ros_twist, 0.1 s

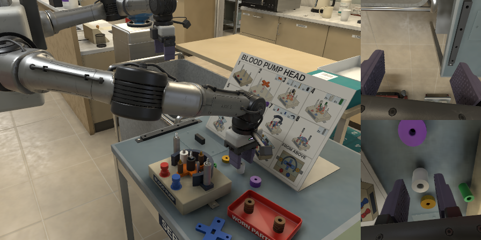R 585 -460 44, 0 0 -100, -99 -17 0, 38. L 519 -7 250, 0 0 -100, 0 -100 0, 94. Base. Camera 155 -1045 563, 33 81 -48, 92 -38 -1

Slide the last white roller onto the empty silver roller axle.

right_twist: {linear: {x: 0.002, y: -0.003, z: -0.015}, angular: {x: 0.00, y: 0.00, z: 0.00}}
right_gripper: {position: 0.038}
left_twist: {linear: {x: 0.000, y: 0.000, z: 0.000}, angular: {x: 0.00, y: 0.00, z: 0.00}}
left_gripper: {position: 0.094}
cmd_vel: {linear: {x: 0.000, y: 0.000}, angular: {z: 0.00}}
